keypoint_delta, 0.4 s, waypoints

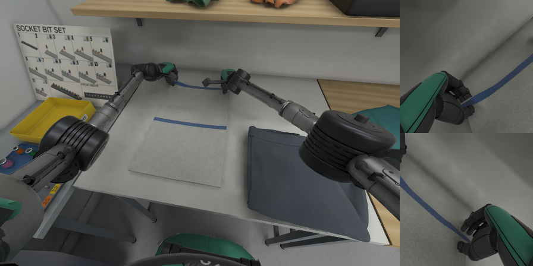R 100 458 613, -1 94 35, 0 -35 94, 20, tips 15 29 125, 21 64 126, 4 64 125, -12 63 122, -28 65 109. L -135 455 666, 12 94 32, -32 35 -88, 9, tips 15 -35 125, 21 -58 125, 4 -60 125, -12 -58 122, -28 -60 109. Base. Head 10 45. Camera 1286, -2 79 61, 100 2 0

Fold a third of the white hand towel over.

R500496503501502498502489519t500496500i500506500m500505500r500507500l500507500 L500496503499503495508490520t500507500i500492500m500494500r500491500l501491500 B500500500
